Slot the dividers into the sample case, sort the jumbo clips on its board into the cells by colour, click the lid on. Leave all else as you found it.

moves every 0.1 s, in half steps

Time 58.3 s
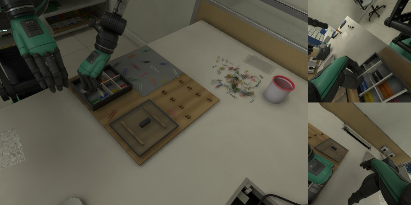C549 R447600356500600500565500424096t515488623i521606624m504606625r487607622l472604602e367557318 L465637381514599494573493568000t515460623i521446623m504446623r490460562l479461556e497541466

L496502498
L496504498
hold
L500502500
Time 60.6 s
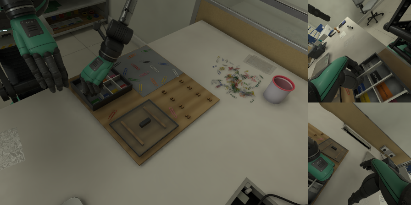C549 R447600356500600500565500424096t515488623i521606624m504606625r487607622l472604602e367557318 L465640381505600504574494567000t515460623i521446623m504446623r490460562l479461556e499547463

L496502498502502501500
L500500500
L502500501500498500500
L504500502
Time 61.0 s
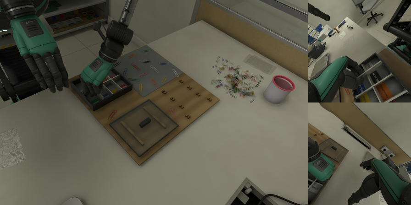C549 R447600356500600500565500424096t515488623i521606624m504606625r487607622l472604602e367557318 L465640381504600505574494567000t515460623i521446623m504446623r490460562l479461556e499547462

L502500501502498501500
hold
L498500499500500500500
hold
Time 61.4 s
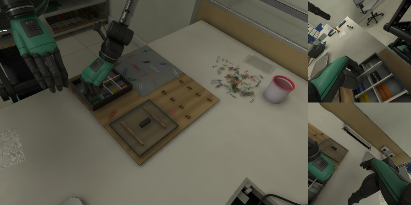C549 R447600356500600500565500424096t515488623i521606624m504606625r487607622l472604602e367557318 L465640381504600505574494567000t515460623i521446623m504446623r490460562l479461556e499547462

hold
hold
L498500499501500498500
L496502498500500496500
